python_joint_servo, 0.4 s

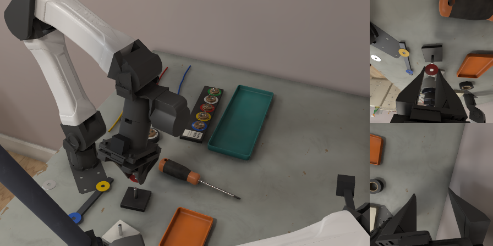R joints -5 -21 117 69 75 106, 312 -237 951, 27 23 -93, 92 -35 18, 75. L joints 56 -21 132 69 69 -89, 140 142 851, -30 -20 -93, 56 -83 0, 29. Camera -24 -428 1471, 33 70 -63, 91 -40 3
right.servo_j([-0.083, -0.369, 2.033, 1.212, 1.314, 1.857])
right.gripper.move(0.075)
left.servo_j([0.986, -0.362, 2.302, 1.202, 1.202, -1.557])
left.gripper.move(0.029)

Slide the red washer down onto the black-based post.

left.servo_j([0.949, -0.357, 2.330, 1.163, 1.173, -1.586])
left.gripper.move(0.018)
